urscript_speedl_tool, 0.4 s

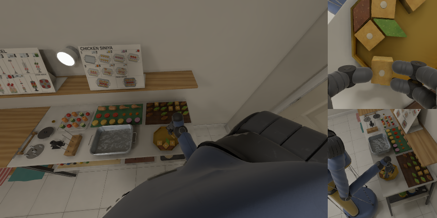R 90 881 412, 0 100 0, -71 0 70, 28, tips 0 -26 158, 15 24 159, -15 24 159. Base. Head -29 52. Camera 950, 0 78 62, 100 0 0

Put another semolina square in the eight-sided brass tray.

speedl(in_tool([0.003, -0.011, 0.027, 0.00, 0.00, 0.00]), a=5)
rq_move(234)
set_thumb([0.000, 0.000, 0.000])
set_index([0.000, 0.000, 0.000])
set_middle([0.000, 0.000, 0.000])
set_base([0.000, 0.000, 0.000])
set_head([0.00, 0.00])
